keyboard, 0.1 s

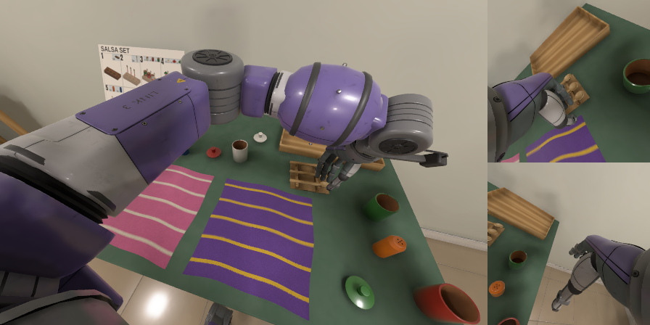R 469 218 99, 0 100 0, 47 0 88, 96, tips 15 -12 123, 21 106 124, 4 106 125, -13 107 122. L 230 359 254, -19 96 -22, -21 -26 -94, 21, tips 15 -29 124, 21 -65 125, 4 -65 125, -12 -65 122. Base. Head 28 48. Camera 450, 0 74 67, 100 0 0

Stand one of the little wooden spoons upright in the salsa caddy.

L> d1 r1 w6 i3 j1
